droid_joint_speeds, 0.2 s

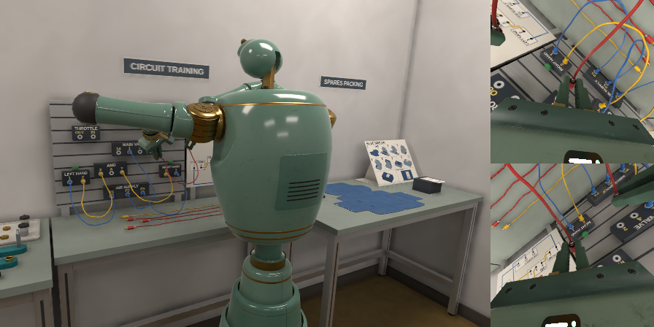R joints 120 -4 -105 98 -127 81 -74, 457 122 298, 54 16 -82, 24 91 34, 12. L joints 119 74 -119 130 -124 54 -108, 469 254 260, 54 -32 -78, -23 83 -50, 12. Torso joints 354. Base. Camera -888 647 523, 84 -51 -20, -51 -86 5

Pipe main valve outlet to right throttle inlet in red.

[-0.06, -0.20, 0.21, -0.70, 0.29, -0.41, -0.86, 1.00, -0.07, 0.05, 0.07, -0.40, 1.01, -0.52, -1.19, 1.00, 0.000, 0.000, 0.000, 0.00]
